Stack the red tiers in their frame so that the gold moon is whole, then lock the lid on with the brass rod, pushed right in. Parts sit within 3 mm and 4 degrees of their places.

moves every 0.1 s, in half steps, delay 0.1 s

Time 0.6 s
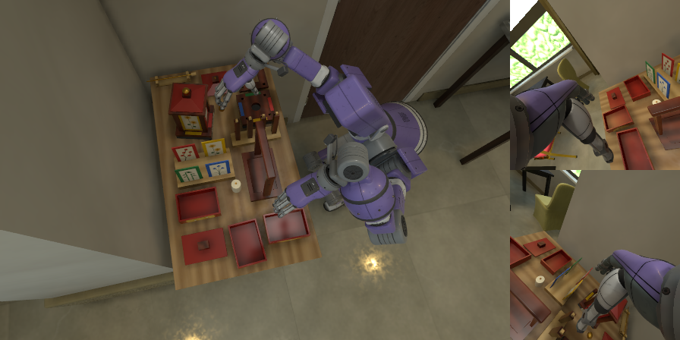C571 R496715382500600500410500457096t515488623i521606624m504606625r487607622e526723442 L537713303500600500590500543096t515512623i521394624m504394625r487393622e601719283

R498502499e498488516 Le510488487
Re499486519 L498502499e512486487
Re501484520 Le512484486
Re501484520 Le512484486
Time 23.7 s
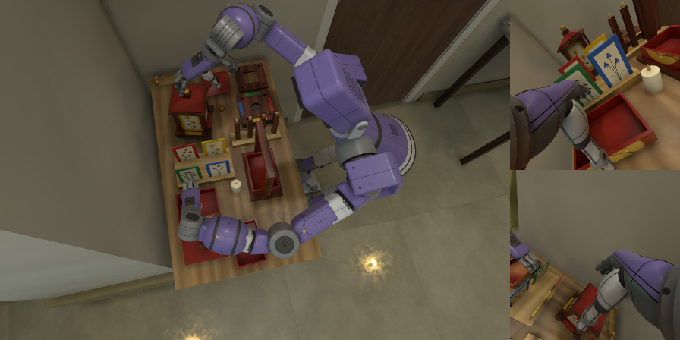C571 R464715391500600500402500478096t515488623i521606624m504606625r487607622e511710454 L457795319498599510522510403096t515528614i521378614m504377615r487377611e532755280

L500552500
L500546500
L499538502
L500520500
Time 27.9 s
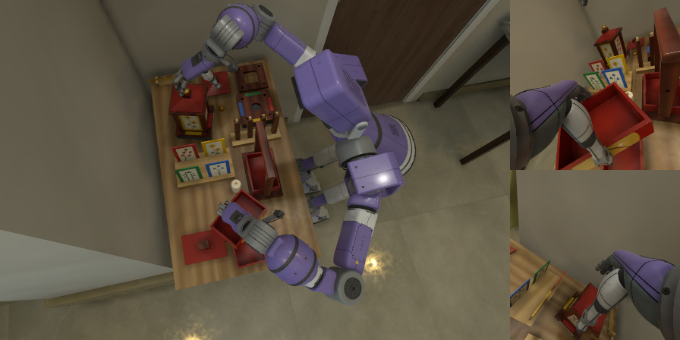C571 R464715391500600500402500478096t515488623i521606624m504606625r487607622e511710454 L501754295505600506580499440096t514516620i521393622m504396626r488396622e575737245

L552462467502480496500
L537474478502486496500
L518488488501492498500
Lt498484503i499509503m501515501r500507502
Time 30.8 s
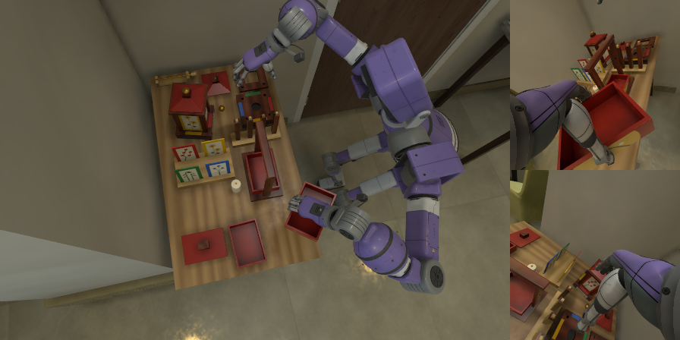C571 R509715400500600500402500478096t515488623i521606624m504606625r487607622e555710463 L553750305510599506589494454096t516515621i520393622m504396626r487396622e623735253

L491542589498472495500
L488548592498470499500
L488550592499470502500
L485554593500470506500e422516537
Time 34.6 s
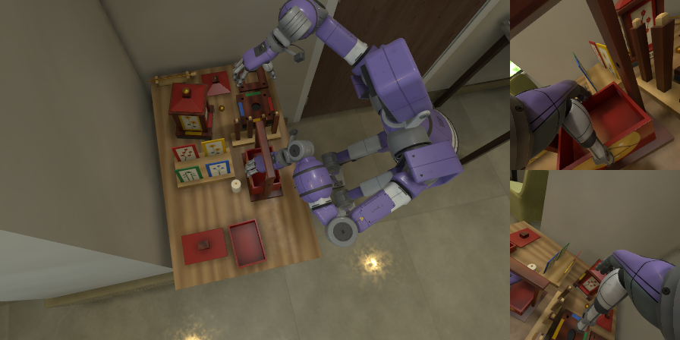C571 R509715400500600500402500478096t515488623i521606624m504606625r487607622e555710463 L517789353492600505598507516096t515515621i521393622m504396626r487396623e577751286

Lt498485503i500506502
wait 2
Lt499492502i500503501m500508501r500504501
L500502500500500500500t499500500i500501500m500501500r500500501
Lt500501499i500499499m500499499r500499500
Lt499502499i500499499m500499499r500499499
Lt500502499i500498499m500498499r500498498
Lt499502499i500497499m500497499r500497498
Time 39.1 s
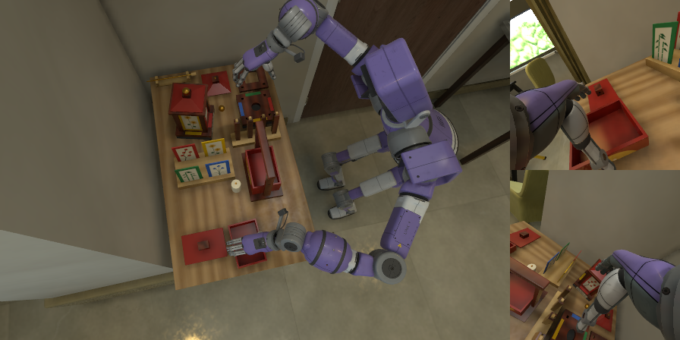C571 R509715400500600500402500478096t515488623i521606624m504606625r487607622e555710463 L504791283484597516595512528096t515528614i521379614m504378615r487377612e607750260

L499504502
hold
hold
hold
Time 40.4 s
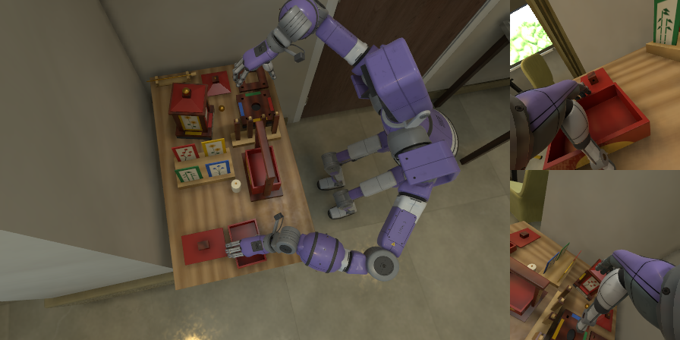C571 R509715400500600500402500478096t515488623i521606624m504606625r487607622e555710463 L503806284483597515595512528096t515528614i521379614m504378615r487377612e607756262

Lt500500499
hold
Li500504502m500503502r500503502
Li500506504m500505503r500505504
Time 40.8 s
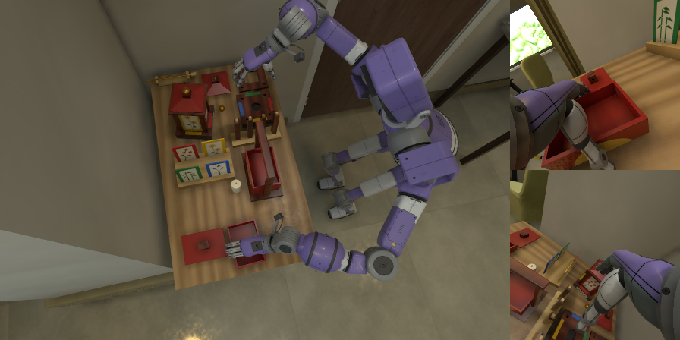C571 R509715400500600500402500478096t515488623i521606624m504606625r487607622e555710463 L503806284483597515595512528096t514527614i521379615m504378616r487378612e607756262

Lt501500500m500505504r500505504
Li500502502m500505504r500505504
Li500499499m500505503r500506504
Lm500506503r500501500
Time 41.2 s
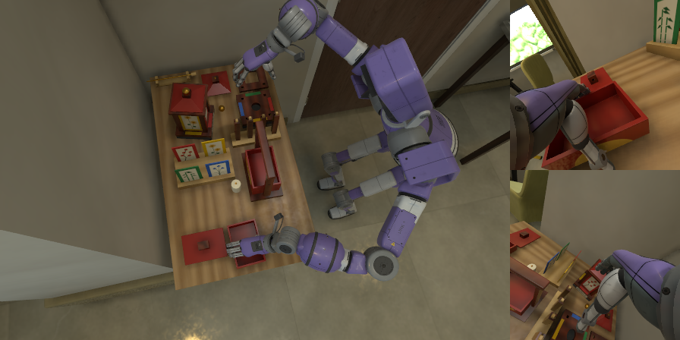C571 R509715400500600500402500478096t515488623i521606624m504606625r487607622e555710463 L503806284483597515595512528096t514527614i521382617m504385621r487383617e607756262

Lm500506503
Lm500505503
Lm500504503
Lt500495503i499503502m500501500r500501500
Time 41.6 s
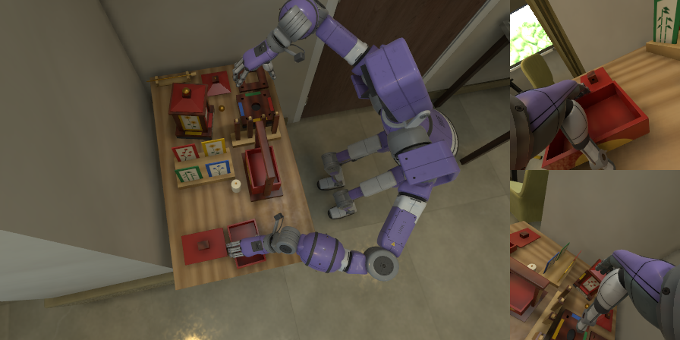C571 R509715400500600500402500478096t515488623i521606624m504606625r487607622e555710463 L503806284483597515595512528096t515527614i521381616m504389624r487383616e607756262

Lt501486507i499508504m500503500r500502501
Lt501477509i499513505m500507500r500503501
Lt501478507i500513504m500509501
Lt500480505i500515505m500512502r500503501
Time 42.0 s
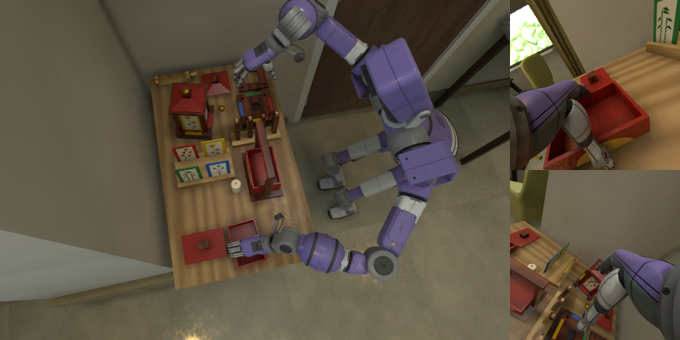C571 R509715400500600500402500478096t515488623i521606624m504606625r487607622e555710463 L503806284483597515595512528096t515517619i521386618m504390623r487385616e607756262

L500498500i500514505m500513502
L500482500m500513502r500503501
L500464500r500502501
L500450500r500500501
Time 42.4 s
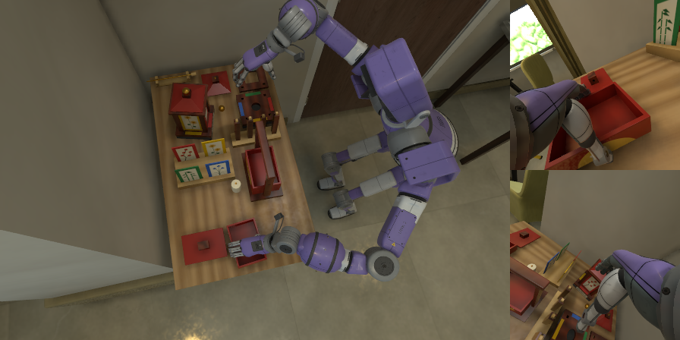C571 R509715400500600500402500478096t515488623i521606624m504606625r487607622e555710463 L503803284483597516595512528096t515513620i521388619m504392624r487388617e607755262

L506446502
L527450509501506498500e519472484
L551450517501512498500t498488503i499513505m501513502r500504501e539468475
L576452525503516497500e558468470
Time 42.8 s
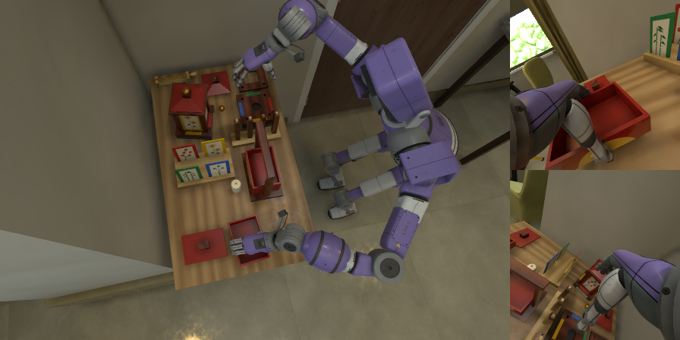C571 R509715400500600500402500478096t515488623i521606624m504606625r487607622e555710463 L508792286484597516596511525096t516512621i521387619m504391624r487387618e611749259

L593452532504518495500e569470470
L597452538505522493500e569468474
L598456545506524492500t497488502i500514504r500501501e562468480
L592458555505524489500
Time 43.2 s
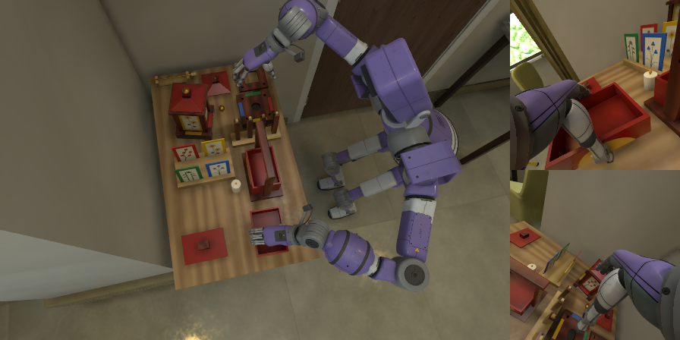C571 R509715400500600500402500478096t515488623i521606624m504606625r487607622e555710463 L528783294490597521599507511096t516513621i521387620m504391625r487388618e625743254

L587460566503524486500
L576464579503522482500t497490502m501514501r500504502
L567466588504520480500
L551472601502516484500
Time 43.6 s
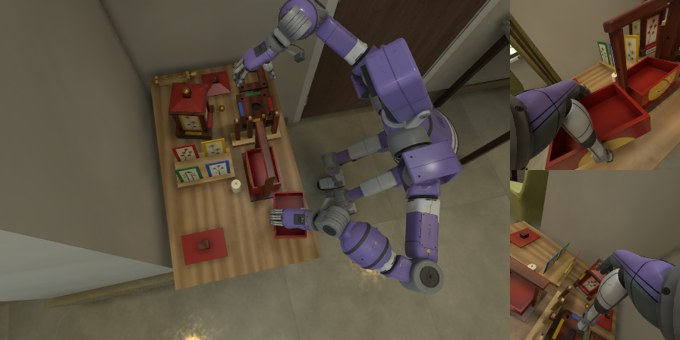C571 R509715400500600500402500478096t515488623i521606624m504606625r487607622e555710463 L545775309505597523600496496096t515513621i521388619m504392624r487388618e627740253

L537478610500508489500t496490501r501505502
L519488616498494499500e411504526
L505494619497484507500
L492502618497478514500
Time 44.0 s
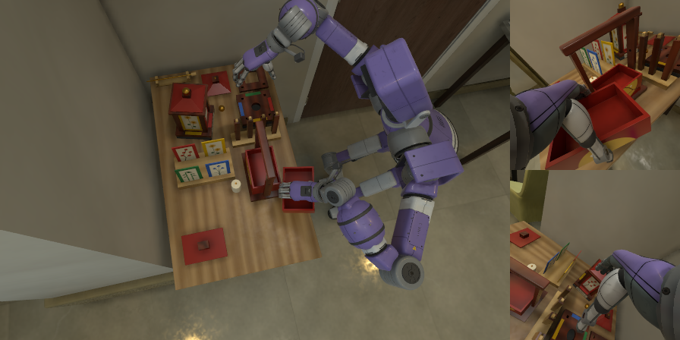C571 R509715400500600500402500478096t515488623i521606624m504606625r487607622e555710463 L549772333506597522600495498096t515512621i521388619m504392624r488388619e610741258

L481506613497472518500t497491502r500506502
L471510607495470522500
L466514592494472519500e390514600
L466518562497482514500
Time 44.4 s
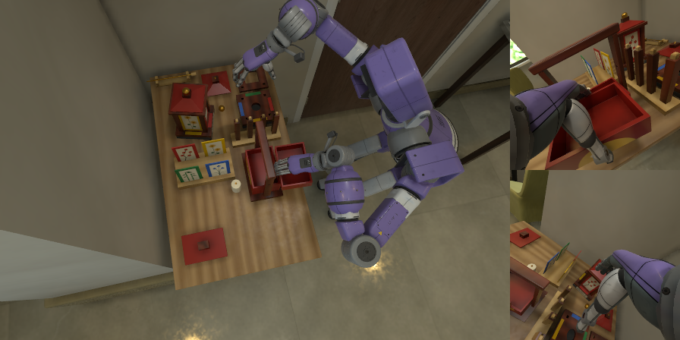C571 R509715400500600500402500478096t515488623i521606624m504606625r487607622e555710463 L543775354488598518598508518096t515513621i521388620m504392624r488389619e584745276

L467516532497490507500
L479510509
L492504503
hold
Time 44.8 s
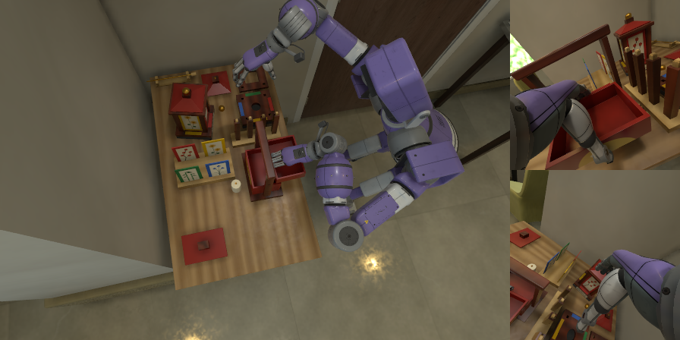C571 R509715400500600500402500478096t515488623i521606624m504606625r487607622e555710463 L538777358485598516597512522096t515513621i521388620m504392624r488389619e579747282

hold
Li499514505m501515502r500506503
hold
hold
L493500495501502503500i500515504r501509503
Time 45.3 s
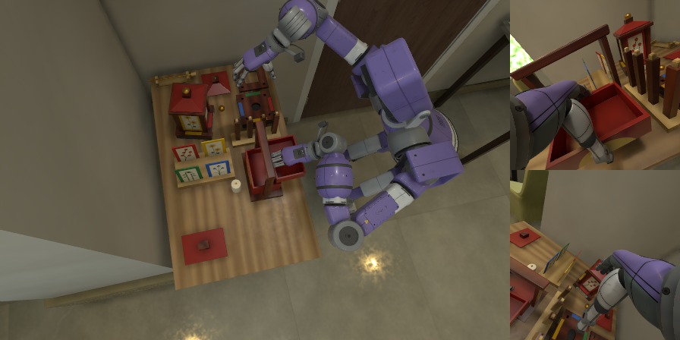C571 R509715400500600500402500478096t515488623i521606624m504606625r487607622e555710463 L538777358485598516597512522096t515513621i521388620m504392625r487389619e579747282

L484500491502506505500
L470502488502506505500
L460502488
L450502490
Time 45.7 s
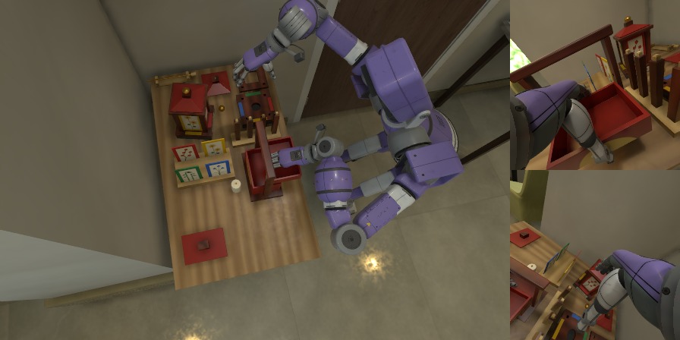C571 R509715400500600500402500478096t515488623i521606624m504606625r487607622e555710463 L533777356483597517597514519096t516513621i521388620m504392625r488389620e581748279

L446502489e501496498
L448502489e498494499
L453502489e497494501
L462502493
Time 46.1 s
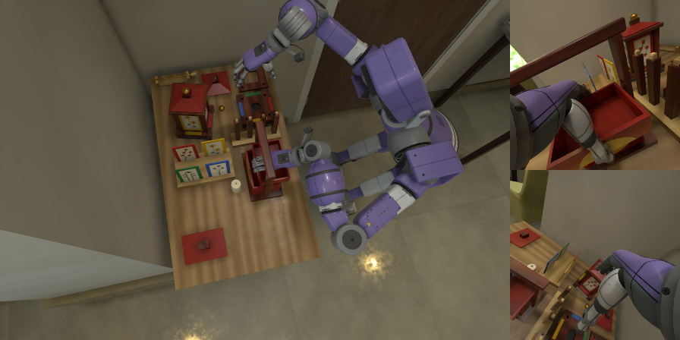C571 R509715400500600500402500478096t515488623i521606624m504606625r487607622e555710463 L522778354483597517597514519096t516513621i521388620m504392625r488390620e581747280

L470500494
L484500498
hold
hold
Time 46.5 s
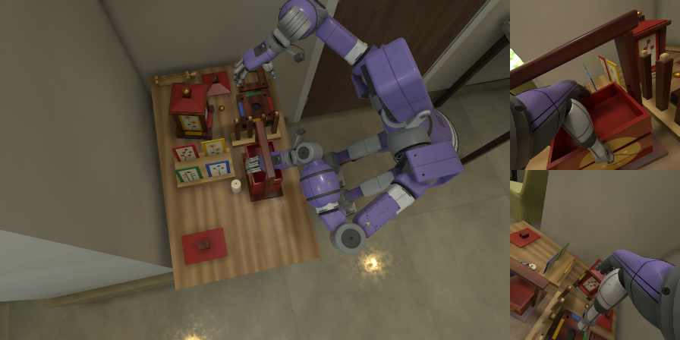C571 R509715400500600500402500478096t515488623i521606624m504606625r487607622e555710463 L518778353482597517597514519096t516513621i521388620m504392625r488390620e580747280

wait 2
L500502500500502500500
L499504502498504499500
L500506500
L502508501
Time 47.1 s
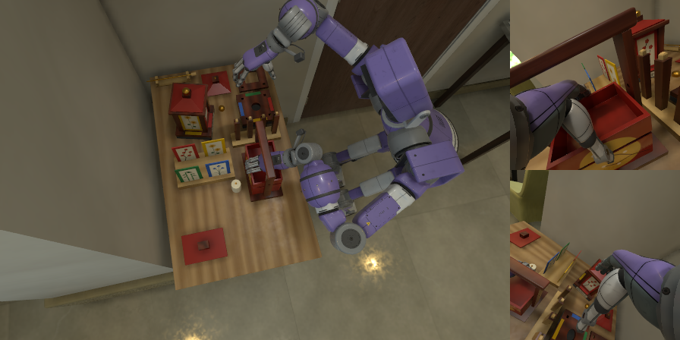C571 R509715400500600500402500478096t515488623i521606624m504606625r487607622e555710463 L518779353483597517598514517096t516513621i521388620m504392625r488390620e581747280

L500510500
L500510500
hold
hold
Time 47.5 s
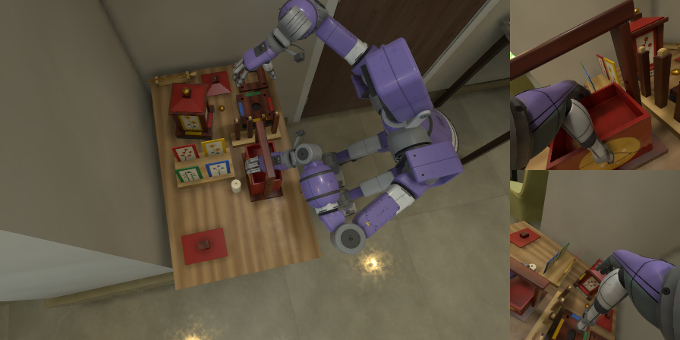C571 R509715400500600500402500478096t515488623i521606624m504606625r487607622e555710463 L518781353483597517597515517096t516513621i521388620m504392625r488389620e581748280

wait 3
Lt497494501i500507502m500507501r500504502
Lt499500500i500500501m500501500r500500501
Lt500501499i500499499m500499499r500499500
Lt500502499i500499499m500499499r500500499
Lt500502499i500500499m500499499r500499498
Lt498503499i500498499m500498499
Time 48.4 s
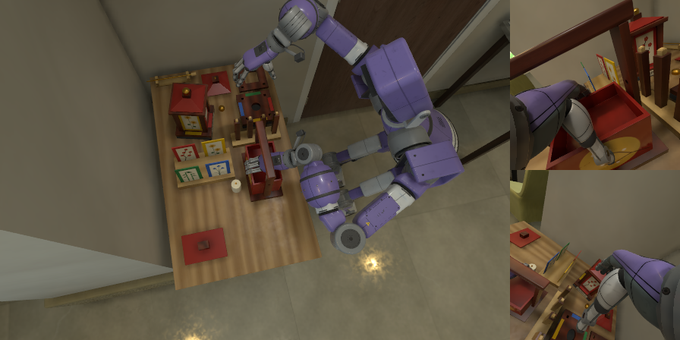C571 R509715400500600500402500478096t515488623i521606624m504606625r487607622e555710463 L518781353483597517597514517096t517516620i522386618m504390624r488386618e581748280

Lt503510495i500490493m500490492r500491493
Lt502518488i499486489m500482486r500487490
Lt500519483i499487490m500486489r500489492
Lt496510490m500489492r500491493
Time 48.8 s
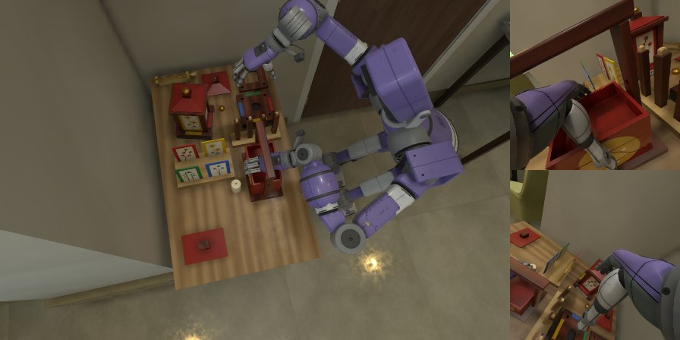C571 R509715400500600500402500478096t515488623i521606624m504606625r487607622e555710463 L518781353483597517598514517096t519530613i521375610m504377614r488376610e581748280

Lr500495496
Li500500501
L502496501500500504500t500500501i500501501
L504486502498500510500t500500501
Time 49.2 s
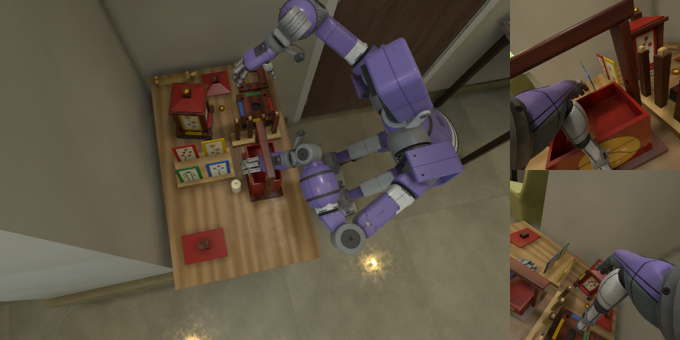C571 R509715400500600500402500478096t515488623i521606624m504606625r487607622e555710463 L518781353483597517597514517096t515536606i521370607m504370609r488370605e581748280

L512482503497500512500
L524484505499500508500
L544490509500500504500
L565492511e504496495
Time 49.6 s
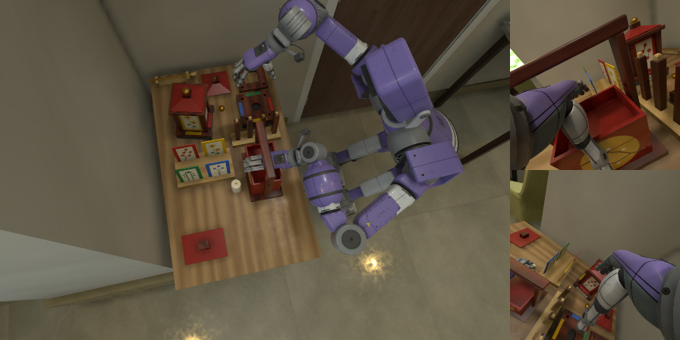C571 R509715400500600500402500478096t515488623i521606624m504606625r487607622e555710463 L522778354476596516596521517096t515536607i521371608m504370609r488370605e582748279

L581492514e501494498
L585492515499500497500e496494500
L573490511499502493500
L558490500498502488500
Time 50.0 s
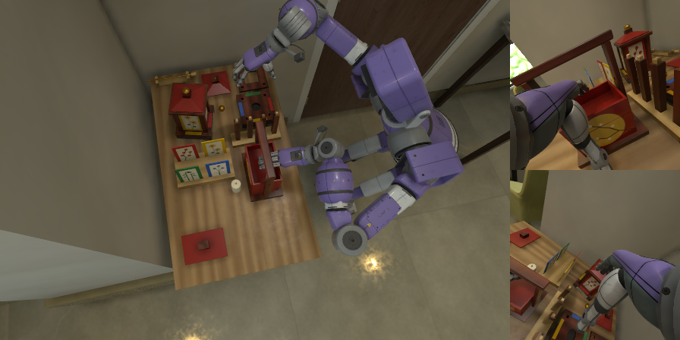C571 R509715400500600500402500478096t515488623i521606624m504606625r487607622e555710463 L538776357476596516596521517096t515536607i521371608m504370609r488370605e581747279

L545490475496502483500
L538488444492504477500
L534486417489508469500
L528486399487510464500e575460429
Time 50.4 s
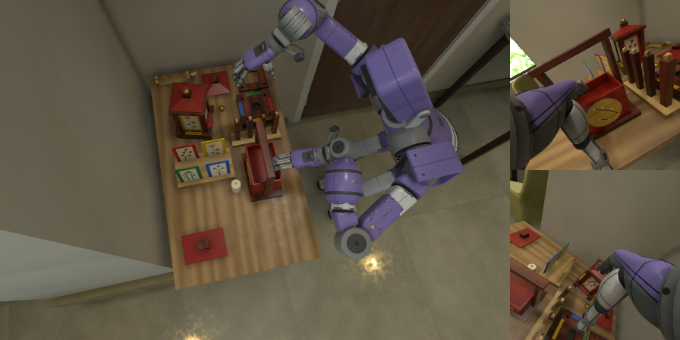C571 R509715400500600500402500478096t515488623i521606624m504606625r487607622e555710463 L547774350489599513599509514096t515536607i521371608m504370609r488370605e588743271

L523486393484510465500e578460437
L513486389481508466500
L499484392476508469500
L476478399471506475500
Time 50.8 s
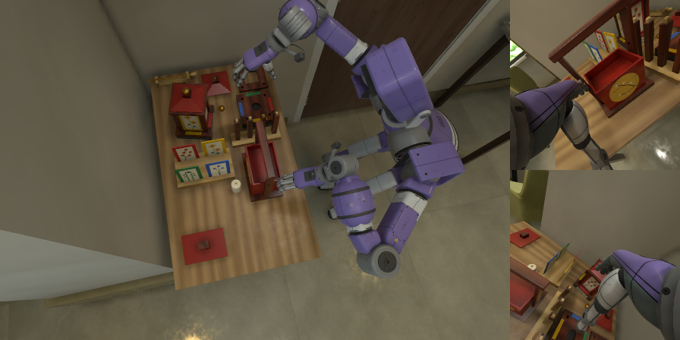C571 R509715400500600500402500478096t515488623i521606624m504606625r487607622e555710463 L553771327514599501599486508096t515536607i521371608m504370609r488370605e603737261

L451472415467504486500
L429468432464502498500
L414466452463502506500
L408466466464500513500e449474535
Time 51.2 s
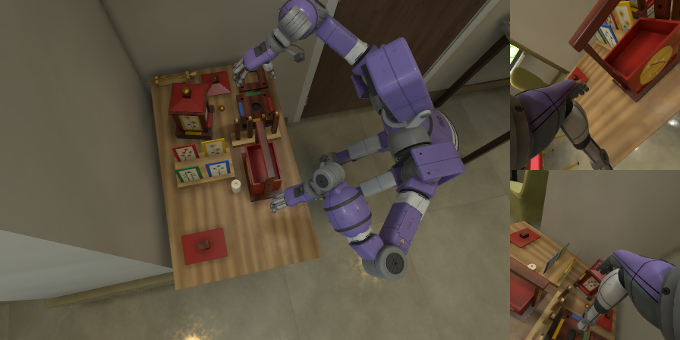C571 R509715400500600500402500478096t515488623i521606624m504606625r487607622e555710463 L542765309522595478597480510096t515536607i521371608m504370609r488370605e597732264

L417472481471500514500e457474532
L435478490478500512500
L461486499487502510500
L482494501
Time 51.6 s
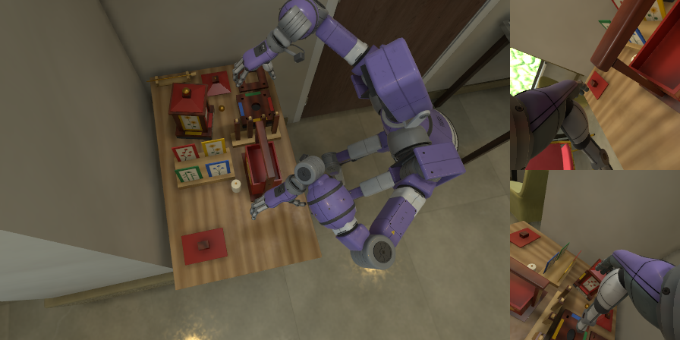C571 R509715400500600500402500478096t515488623i521606624m504606625r487607622e555710463 L527759304516591461599488513096t515536607i521371608m504370609r488370605e590728269

hold
hold
hold
hold
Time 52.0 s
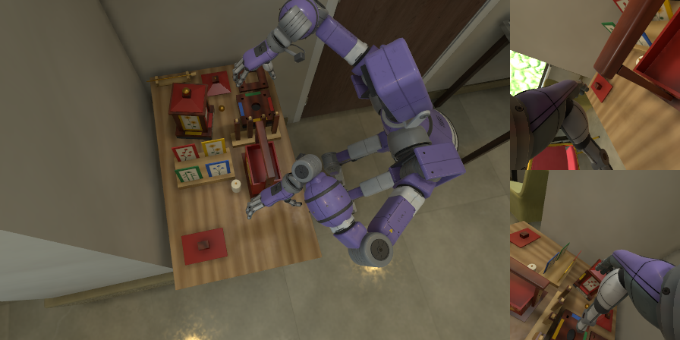C571 R509715400500600500402500478096t515488623i521606624m504606625r487607622e555710463 L526759304513591460599491512096t515536607i521371608m504370609r488370605e590728270

hold
Lt500498502i501503503m500502501r500502501
Lt502491508i502508508m501507506r499519507
Lt502485512i503515512m502513510r500565503
Lt498481513i502519513m502514512r501582477
Lt501484509i501514508m501517510r503567454
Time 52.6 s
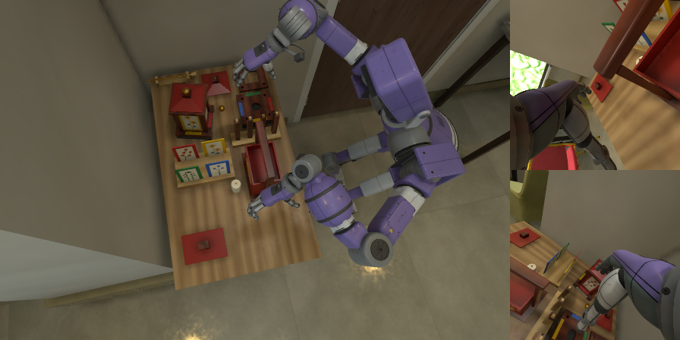C571 R509715400500600500402500478096t515488623i521606624m504606625r487607622e555710463 L526759304513591460599491512096t516523618i524384619m506381618r488430609e590728270

Lt501490505i500510505m501513507
Lt500495502
Lr501501494
Lt499499500r500500498 B501500500
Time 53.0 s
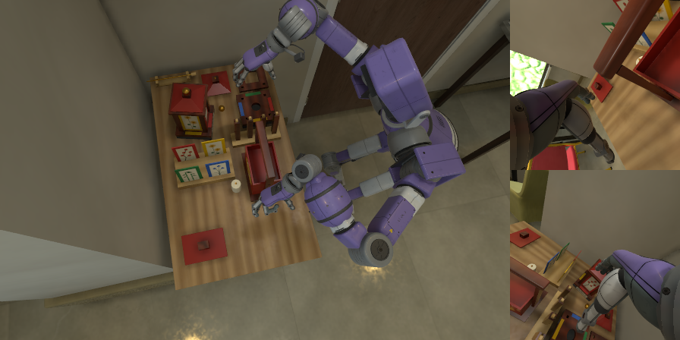C571 R509715400500600500402500478096t515488623i521606624m504606625r487607622e555710463 L526759304513591460599491512096t515513623i523394624m507394625r490460567e590728270

B509503500
L500500500 B522508500
B536513500
B548517500
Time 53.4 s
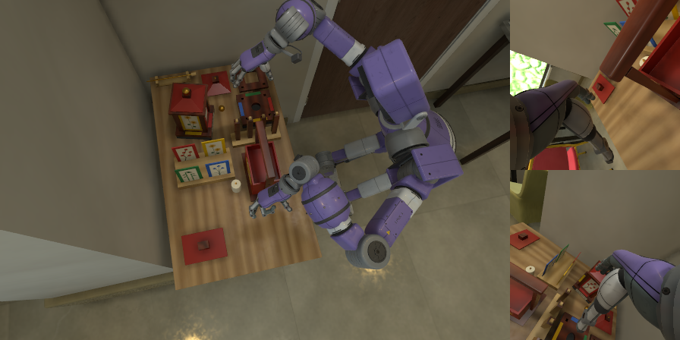C571 R502715396499600500402499478096t515488623i521606624m504606625r487607622e548710459 L519758300513591460599491512096t515512623i523394624m507394625r490460566e583728265

B553519500
B554520500
B546517500
B535513500
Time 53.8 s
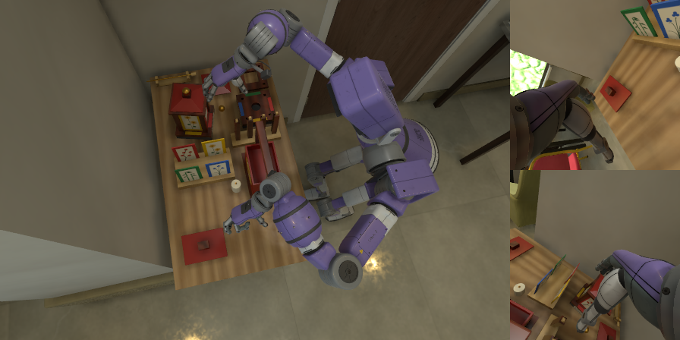C571 R482716383500600500402500478096t515488623i521606624m504606625r487607622e529710447 L499759287514591460599490512096t515512623i523394624m507394625r490460566e564728253

B521507500
hold
hold
hold
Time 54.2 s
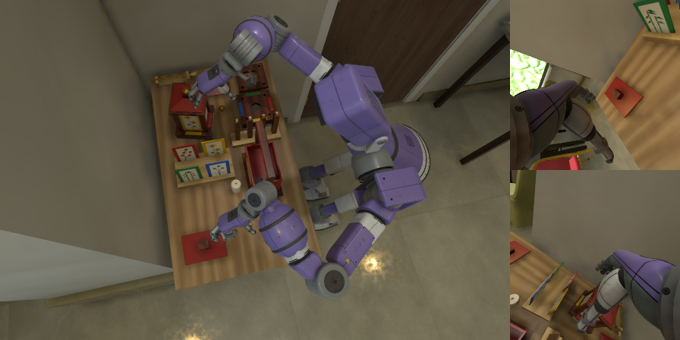C571 R477715381500600500402500478096t515488623i521606624m504606625r487607622e524710444 L494759285514591460599490512096t515512623i523394624m507394625r490460566e559728250

hold
hold
hold
hold
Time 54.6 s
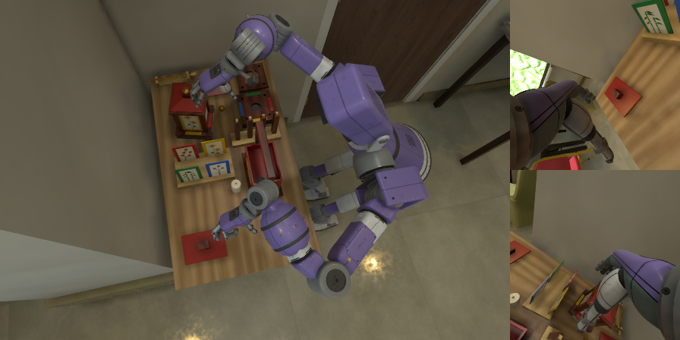C571 R478715381500600500402500478096t515488623i521606624m504606625r487607622e524710444 L495759285513591460599491512096t515512623i523394624m507394625r490460566e559728250

L489510500495500502500t500494502i500505501m500502500
L473524497488498504500t500489502i500511501m500508500
L453542498481496503500t500485501i500515501m500512500
L438552498474496505500i500512500m500512500
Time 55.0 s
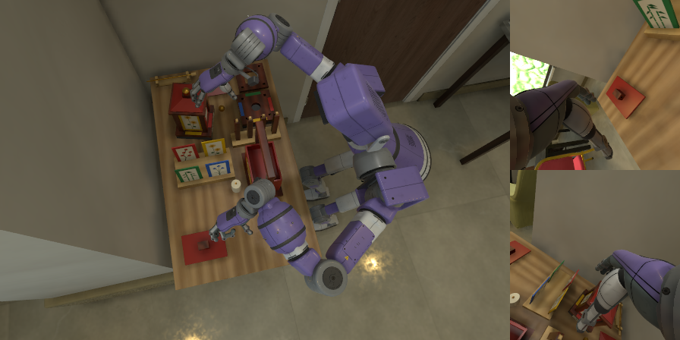C571 R478715381500600500402500478096t515488623i521606624m504606625r487607622e524710444 L489763284513588453599493514085t515503625i523405625m507401625r490460566e555730253

L429564499469496502500i500511500m500512500
L423570498465496501500i500505500m500510500
L421574498465494501500t499511498i500504500m500505500e447526571
L423576498465494501500t499507500e447528582
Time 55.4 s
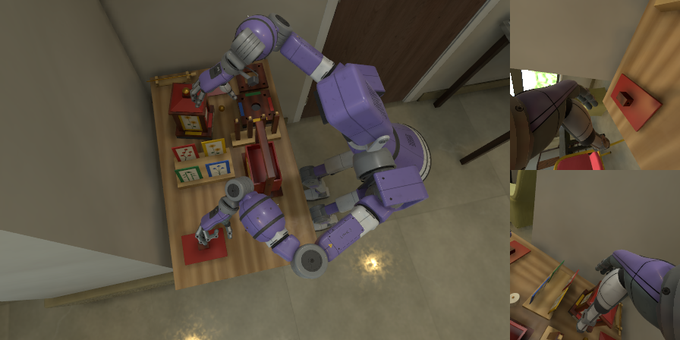C571 R478715381500600500402500478096t515488623i521606624m504606625r487607622e524710444 L474777283515575435598497519068t515498625i523414625m507414625r490460566e544735266

L435572499470496500500t500491500i500505500m500503499r500500499
L448572500477498499500t500499500i500501500m500502500
L468558500487500501500t500495499
L483544499493500501500t500499499
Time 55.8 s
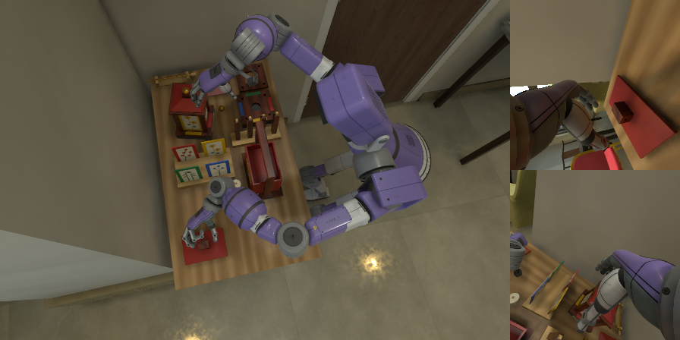C571 R478715381500600500402500478096t515488623i521606624m504606625r487607622e524710444 L463790282518562424598499522066t515498625i523417625m507416625r490460566e537743279

L494524500t500498499r500500501
Lt500495500
Lt500493500i500503500m500503499r501500500
Lt501484500i500507500m500507499r500500497
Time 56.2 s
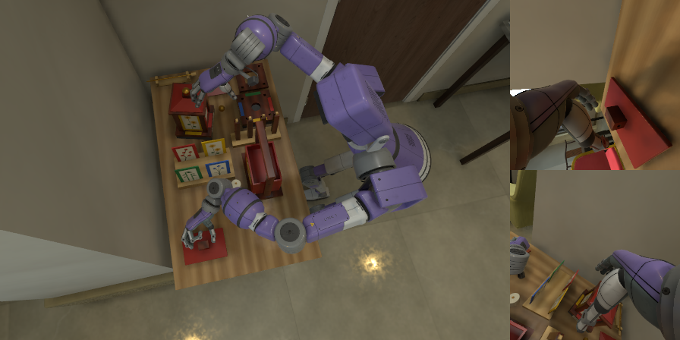C571 R478715381500600500402500478096t515488623i521606624m504606625r487607622e524710444 L462793282517562423598500522061t515492624i523416625m507416625r490460566e537744281

Lt500498500i501500500m500501500r500500499
Lt500503500i500497500m500497501r500500501
Li500495500r500500502
hold
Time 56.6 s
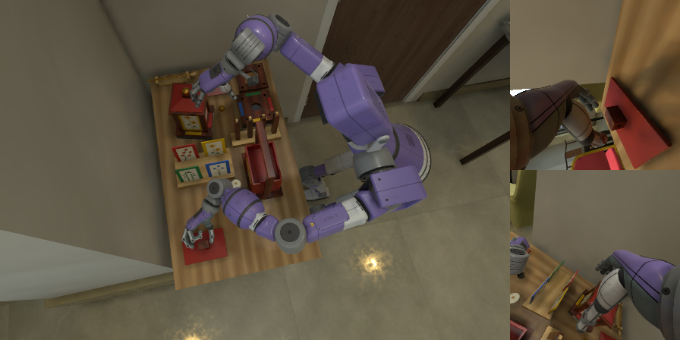C571 R478715381500600500402500478096t515488623i521606624m504606625r487607622e524710444 L462793282517562423598500522058t515490624i524416625m507416625r490460566e537744281

L500502500t500501500
L501512498
L501524498
L501534498498500499500
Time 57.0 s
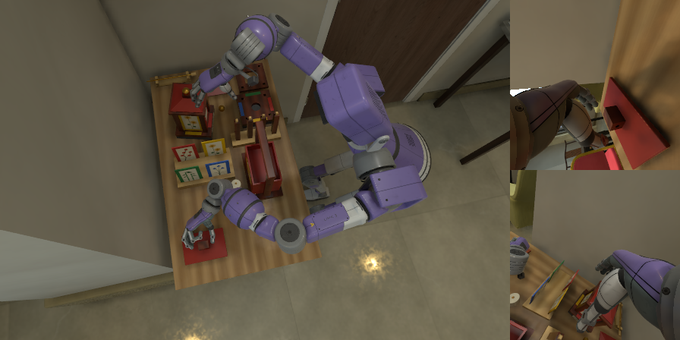C571 R478715381500600500402500478096t515488623i521606624m504606625r487607622e524710444 L463796282517562423598500522060t515491624i524416625m507416626r490460566e537746281

L500538500
L500534500
L500526500
L500514500
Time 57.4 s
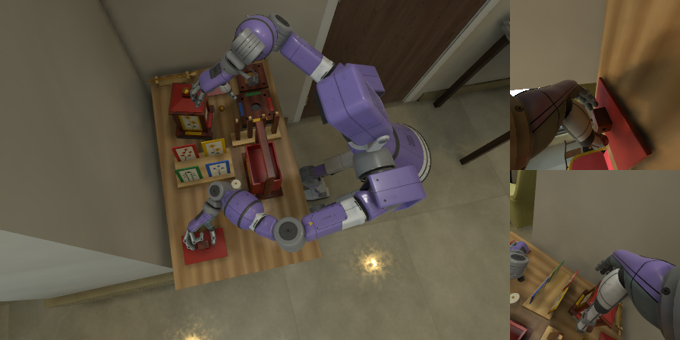C571 R478715381500600500402500478096t515488623i521606624m504606625r487607622e524710444 L463803282518561423598500522060t515491624i524416625m507416626r490460566e537750283

hold
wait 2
Lt500495500i500505500m500505500
hold
Lt500495500i500505500m500505500
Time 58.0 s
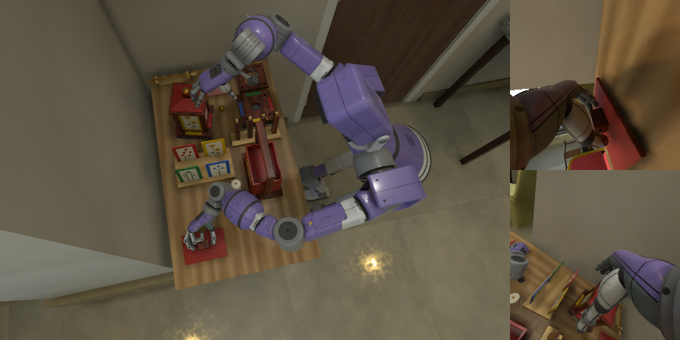C571 R478715381500600500402500478096t515488623i521606624m504606625r487607622e524710444 L463803282517561423598500522056t515489624i524418625m507418626r490460566e537750283

Lt500496500i500505500m500505500
Lt500496500i500505500m500506500
Lt500496500i500505500m500506500
Lt500496500i500505500m500506500
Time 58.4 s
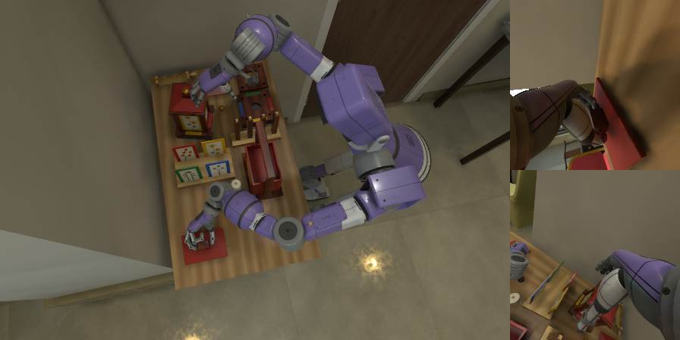C571 R478715381500600500402500478096t515488623i521606624m504606625r487607622e524710444 L463803282517561423598500522044t515484624i524424625m507424626r490460566e537750283

Lt500496500i500505500m500506500
Lt500496500i500505500m500506500
Lt500501500i500505500m500500499
Lt500494499i500503499m500504498
